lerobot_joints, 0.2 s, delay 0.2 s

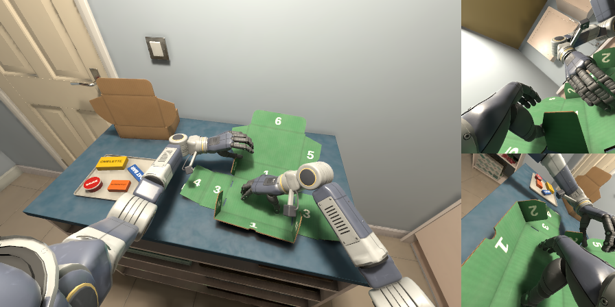R joints 25 39 -58 86 57 -75 -39, 476 -5 875, 2 3 -100, 25 97 3, 96, tips 15 -13 122, 21 106 124, 4 107 125, -13 107 121, -28 104 103. L joints 20 51 -33 32 119 -84 -112, 618 72 957, 26 -79 -56, 6 59 -81, 47, tips 10 -18 124, 21 -79 126, 4 -79 125, -12 -80 122, -27 -82 109. Torso joints 601. Base. Head 12 45. Camera 109 16 1465, 69 15 -71, 21 -98 0
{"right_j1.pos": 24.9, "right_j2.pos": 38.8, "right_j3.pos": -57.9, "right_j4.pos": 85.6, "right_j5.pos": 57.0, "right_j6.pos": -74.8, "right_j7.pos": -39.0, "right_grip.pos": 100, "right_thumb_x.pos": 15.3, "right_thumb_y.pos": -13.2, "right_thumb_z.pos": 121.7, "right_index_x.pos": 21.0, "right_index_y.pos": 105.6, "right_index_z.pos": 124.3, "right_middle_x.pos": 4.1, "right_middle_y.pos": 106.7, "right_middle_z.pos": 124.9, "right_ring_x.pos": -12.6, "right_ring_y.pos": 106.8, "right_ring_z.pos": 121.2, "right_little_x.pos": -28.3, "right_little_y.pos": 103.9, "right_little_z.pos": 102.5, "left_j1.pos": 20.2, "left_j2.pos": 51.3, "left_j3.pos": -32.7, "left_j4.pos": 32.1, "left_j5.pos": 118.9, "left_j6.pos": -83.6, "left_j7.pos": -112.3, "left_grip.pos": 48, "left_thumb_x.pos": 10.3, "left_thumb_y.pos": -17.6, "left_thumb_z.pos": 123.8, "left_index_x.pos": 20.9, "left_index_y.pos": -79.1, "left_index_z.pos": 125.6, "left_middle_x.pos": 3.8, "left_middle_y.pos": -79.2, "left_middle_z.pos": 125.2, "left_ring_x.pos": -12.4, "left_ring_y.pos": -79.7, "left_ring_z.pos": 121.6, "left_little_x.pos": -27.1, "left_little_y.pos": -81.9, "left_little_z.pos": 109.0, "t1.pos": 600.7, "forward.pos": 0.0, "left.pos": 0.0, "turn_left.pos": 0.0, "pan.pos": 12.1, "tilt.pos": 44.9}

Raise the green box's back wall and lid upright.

{"right_j1.pos": 23.8, "right_j2.pos": 38.9, "right_j3.pos": -58.7, "right_j4.pos": 82.6, "right_j5.pos": 56.2, "right_j6.pos": -74.7, "right_j7.pos": -39.5, "right_grip.pos": 93, "right_thumb_x.pos": 12.4, "right_thumb_y.pos": -7.2, "right_thumb_z.pos": 122.7, "right_index_x.pos": 21.0, "right_index_y.pos": 105.7, "right_index_z.pos": 124.3, "right_middle_x.pos": 3.0, "right_middle_y.pos": 100.2, "right_middle_z.pos": 127.8, "right_ring_x.pos": -12.5, "right_ring_y.pos": 107.0, "right_ring_z.pos": 121.1, "right_little_x.pos": -28.5, "right_little_y.pos": 104.8, "right_little_z.pos": 102.3, "left_j1.pos": 29.2, "left_j2.pos": 36.9, "left_j3.pos": -32.7, "left_j4.pos": 54.5, "left_j5.pos": 115.4, "left_j6.pos": -84.0, "left_j7.pos": -111.5, "left_grip.pos": 56, "left_thumb_x.pos": 24.9, "left_thumb_y.pos": -10.6, "left_thumb_z.pos": 124.3, "left_index_x.pos": 20.9, "left_index_y.pos": -78.7, "left_index_z.pos": 125.6, "left_middle_x.pos": 4.0, "left_middle_y.pos": -79.6, "left_middle_z.pos": 125.7, "left_ring_x.pos": -12.4, "left_ring_y.pos": -79.6, "left_ring_z.pos": 121.6, "left_little_x.pos": -27.2, "left_little_y.pos": -82.0, "left_little_z.pos": 109.0, "t1.pos": 599.1, "forward.pos": -0.1, "left.pos": 0.0, "turn_left.pos": 0.0, "pan.pos": 12.1, "tilt.pos": 44.9}
